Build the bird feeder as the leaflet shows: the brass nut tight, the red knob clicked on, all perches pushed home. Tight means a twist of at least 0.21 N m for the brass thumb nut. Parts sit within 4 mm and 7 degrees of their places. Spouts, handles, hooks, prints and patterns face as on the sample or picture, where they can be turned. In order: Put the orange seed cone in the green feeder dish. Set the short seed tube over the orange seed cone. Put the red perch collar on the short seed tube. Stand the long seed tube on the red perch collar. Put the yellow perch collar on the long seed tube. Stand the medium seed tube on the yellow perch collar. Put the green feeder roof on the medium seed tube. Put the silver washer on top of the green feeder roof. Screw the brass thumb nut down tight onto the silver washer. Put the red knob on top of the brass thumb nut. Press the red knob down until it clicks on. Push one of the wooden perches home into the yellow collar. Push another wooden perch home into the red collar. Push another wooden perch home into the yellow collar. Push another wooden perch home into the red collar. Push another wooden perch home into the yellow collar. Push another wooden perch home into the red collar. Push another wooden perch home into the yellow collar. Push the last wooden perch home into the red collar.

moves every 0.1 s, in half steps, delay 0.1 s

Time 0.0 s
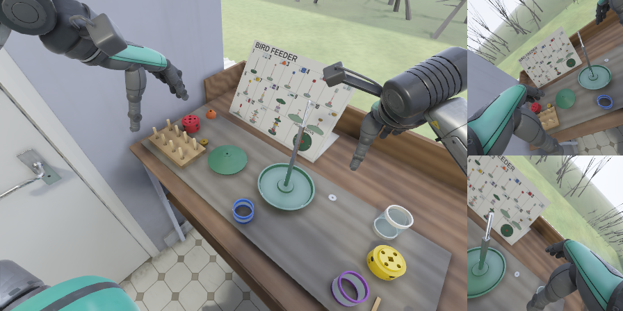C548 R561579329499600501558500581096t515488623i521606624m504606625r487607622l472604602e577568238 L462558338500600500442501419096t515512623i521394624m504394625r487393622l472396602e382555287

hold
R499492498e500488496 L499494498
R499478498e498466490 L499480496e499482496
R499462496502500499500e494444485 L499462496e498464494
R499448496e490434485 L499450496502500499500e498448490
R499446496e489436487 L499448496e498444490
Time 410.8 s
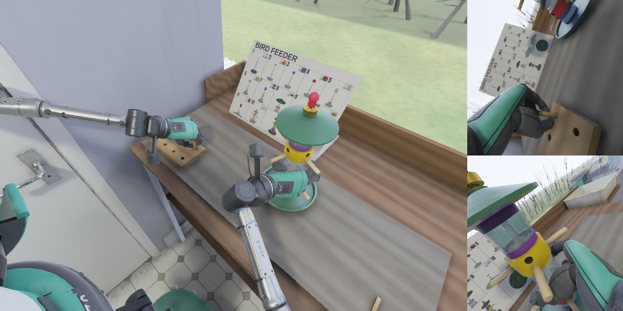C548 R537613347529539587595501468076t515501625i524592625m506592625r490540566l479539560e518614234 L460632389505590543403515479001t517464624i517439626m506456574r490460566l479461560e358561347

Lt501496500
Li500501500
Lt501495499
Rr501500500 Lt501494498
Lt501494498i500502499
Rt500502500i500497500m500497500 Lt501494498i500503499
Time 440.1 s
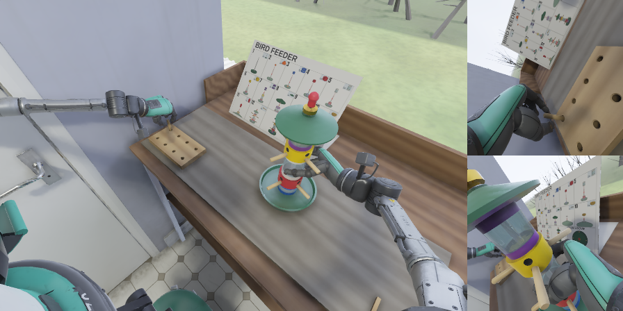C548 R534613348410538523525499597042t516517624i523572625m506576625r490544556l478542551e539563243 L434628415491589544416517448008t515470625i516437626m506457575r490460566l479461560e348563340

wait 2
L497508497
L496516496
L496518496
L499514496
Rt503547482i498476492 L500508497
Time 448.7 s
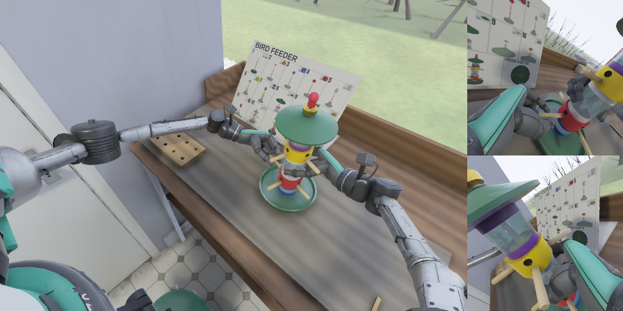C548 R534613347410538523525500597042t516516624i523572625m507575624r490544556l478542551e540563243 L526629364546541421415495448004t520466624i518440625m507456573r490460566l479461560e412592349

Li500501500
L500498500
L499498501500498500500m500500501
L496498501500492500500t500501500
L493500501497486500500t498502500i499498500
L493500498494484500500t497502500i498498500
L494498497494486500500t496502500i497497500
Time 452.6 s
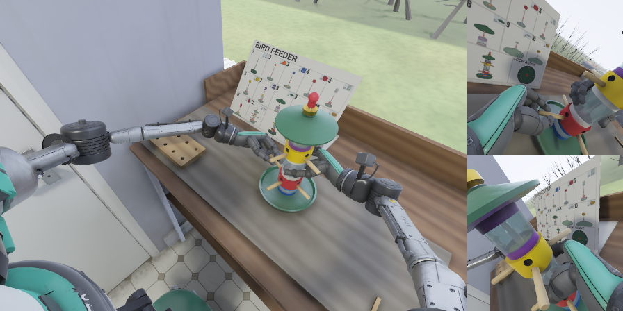C548 R534613347410538523525500597042t516516624i523572625m507575624r490544556l478542551e540563243 L525629365555538426422493438000t519461624i520439626m506456574r490460566l479461560e405593350

L502500493
L503500492
L502500493
L503500492t502497499
hold
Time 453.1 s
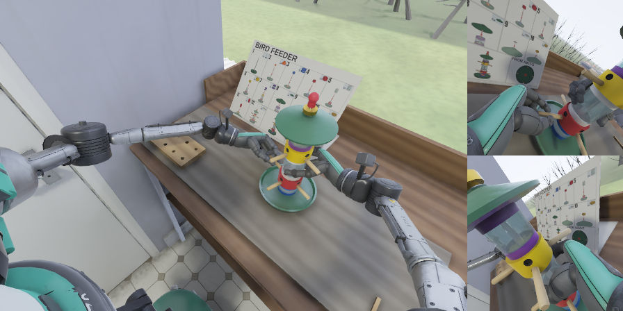C548 R534613347410538523525500597042t516516624i523572625m507575624r490544556l478542551e540563243 L526629364555538426421494439000t519460624i520440626m506456574r490460566l479461560e405593350

Lt503498499
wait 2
L502498496t500499500i500501500
L499498499t499500500i500499500
Lt499501500
Lt499502500i500498500
Lt499503500i500498500
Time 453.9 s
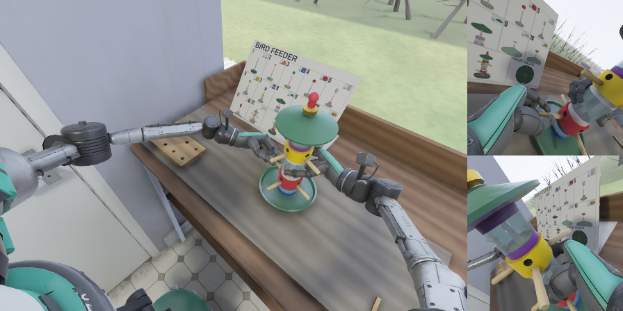C548 R534613347410538523525500597042t516516624i523572625m507575624r490544556l478542551e540563243 L526629364555538425421494439000t521461624i520439626m506456574r490460566l479461560e405593350

Lt499504500i500497500
Lt500504500
Li500499500m500500499
L500500500
L500500503i500501500
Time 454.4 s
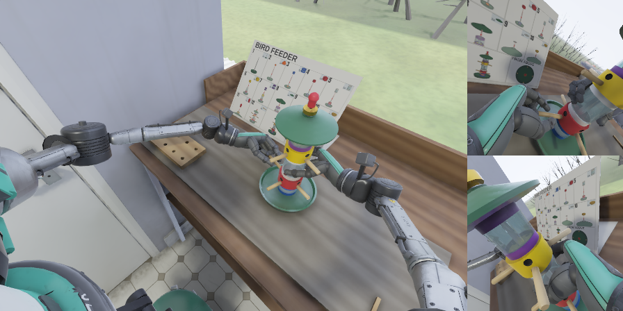C548 R534613347410538523525500597042t516516624i523572625m507575624r490544556l478542551e540563243 L525629364555538425421494439005t520466624i520436626m506456573r490460566l479461560e405593350

L498502504499500501500t499502500i499501500m500500501
L498502504496502501500t497503500i497501499
L500502503t496503500
Lt496502500i497500499
Li499500500
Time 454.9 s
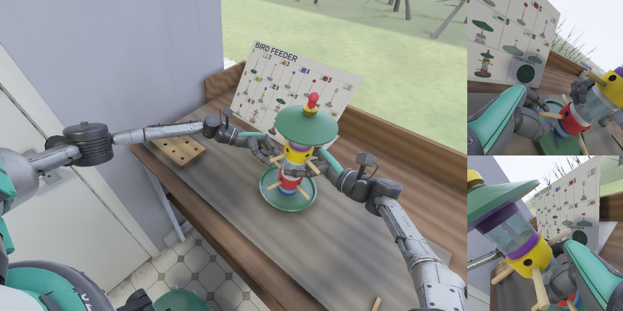C548 R534613347410538523525500597042t516516624i523572625m507575624r490544556l478542551e540563243 L525629365554536424421492440007t517469624i517437625m506456574r490460566l479461560e407594349

Li499500500
Li499500500
Li499500500
hold
L500500500
hold
L501502501
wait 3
L499498499500498500500
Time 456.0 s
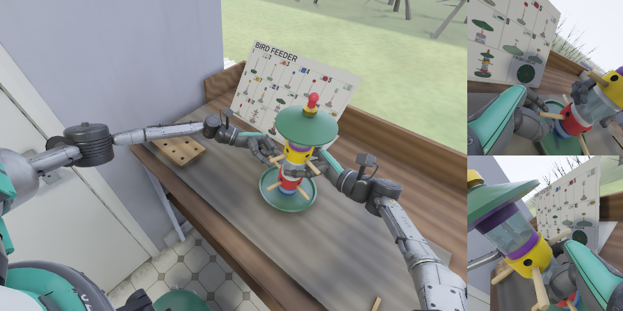C548 R533613347410538523525500597042t516516624i523572625m507575624r490544556l478542551e540563243 L525630365554536424421492440008t516469624i516437625m506456574r490460566l479461560e407594349

L499498499500496500500
L497498497499496501500
L499498496
L502498496500498500500
hold
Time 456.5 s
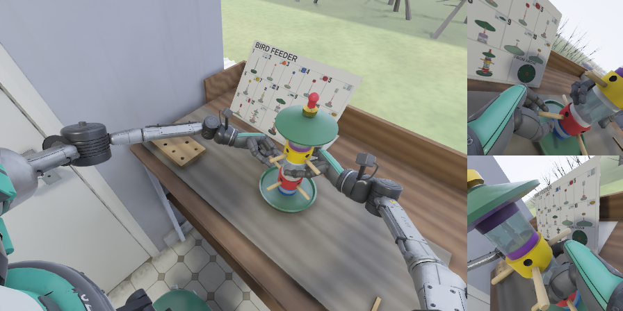C548 R533613347410538523525500597042t516516624i523572625m507575624r490544556l478542551e540563243 L525629364556536425422492438008t516469624i516437625m506456574r490460566l479461560e405594349

hold
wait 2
L501500499
L501502499
hold
hold
